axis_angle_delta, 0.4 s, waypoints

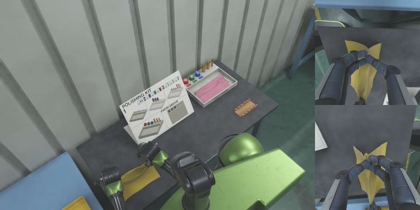R 518 -92 954, 0 0 -100, -100 4 0, 0, tips 0 -3 143, 12 11 145, -12 3 145. L 526 112 953, 0 0 -100, 100 -4 0, 0, tips 0 3 143, 12 -10 144, -12 -8 146. Base. Camera -141 170 2321, 54 -30 -78, -57 -82 -8

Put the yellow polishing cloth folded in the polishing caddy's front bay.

right position: 0.1 0.0 2.3; rotation: -0.33 0.94 0.10 0.2; thumb: 0.0 0.9 -0.4; index: 0.0 -0.7 -0.3; middle: 0.0 -0.8 -0.4
left position: 0.0 0.0 2.3; rotation: 0.13 0.56 0.82 0.1; thumb: 0.0 -0.9 -0.5; index: 0.0 0.3 -0.1; middle: 0.0 1.2 -0.5
base: 0.0 0.0 0.0
